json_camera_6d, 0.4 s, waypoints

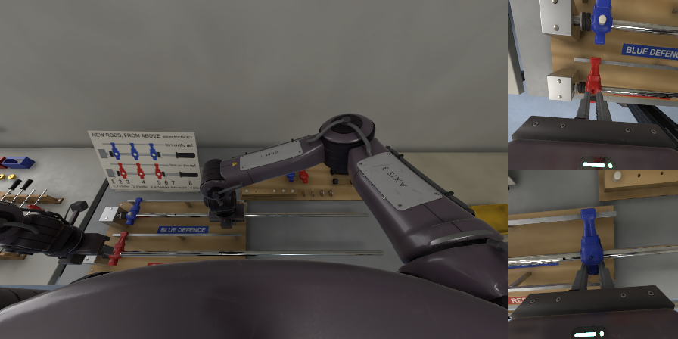R -86 190 633, 0 55 83, 100 -1 1, 19. L -455 249 533, 0 56 83, 100 0 0, 10. Base. Head 0 56. Camera 712, 0 -56 -83
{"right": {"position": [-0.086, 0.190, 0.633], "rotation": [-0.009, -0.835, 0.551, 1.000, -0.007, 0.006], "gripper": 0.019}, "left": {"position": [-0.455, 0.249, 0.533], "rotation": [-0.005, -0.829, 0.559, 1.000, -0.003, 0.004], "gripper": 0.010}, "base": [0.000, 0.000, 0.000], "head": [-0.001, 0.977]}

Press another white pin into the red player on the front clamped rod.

{"right": {"position": [-0.086, 0.189, 0.632], "rotation": [-0.009, -0.837, 0.547, 1.000, -0.007, 0.005], "gripper": 0.011}, "left": {"position": [-0.455, 0.253, 0.539], "rotation": [-0.005, -0.830, 0.558, 1.000, -0.002, 0.005], "gripper": 0.000}, "base": [0.000, 0.000, 0.000], "head": [0.001, 0.975]}
